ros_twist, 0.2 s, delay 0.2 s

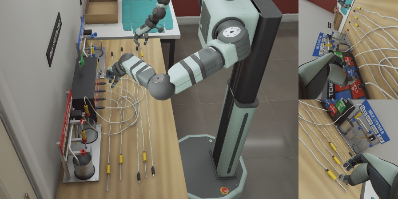R 370 -376 81, -1 -2 -100, 100 6 -1, 22, tips 13 22 105, 20 57 105, 5 56 105, -8 34 55. L 528 -7 105, 32 9 -94, -31 95 -1, 12, tips 12 -22 104, 12 -57 105, 6 -37 62, -8 -34 55. Base. Camera 437 1112 1039, -6 -73 -68, -100 7 1

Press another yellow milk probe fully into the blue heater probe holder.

right_twist: {linear: {x: 0.000, y: 0.002, z: 0.001}, angular: {x: 0.00, y: 0.00, z: 0.00}}
right_gripper: {position: 0.022}
right_thumb: {thumb_x: 0.000, thumb_y: 0.000, thumb_z: 0.000}
right_index: {index_x: 0.000, index_y: 0.000, index_z: 0.000}
right_middle: {middle_x: 0.000, middle_y: 0.000, middle_z: 0.000}
right_ring: {ring_x: 0.000, ring_y: 0.000, ring_z: 0.000}
left_twist: {linear: {x: -0.080, y: 0.201, z: 0.081}, angular: {x: 0.00, y: 0.01, z: 0.63}}
left_gripper: {position: 0.011}
left_thumb: {thumb_x: 0.000, thumb_y: 0.000, thumb_z: 0.000}
left_index: {index_x: 0.000, index_y: 0.000, index_z: 0.000}
left_middle: {middle_x: 0.000, middle_y: 0.000, middle_z: 0.000}
left_ring: {ring_x: 0.000, ring_y: 0.000, ring_z: 0.000}
cmd_vel: {linear: {x: 0.000, y: 0.000}, angular: {z: 0.00}}
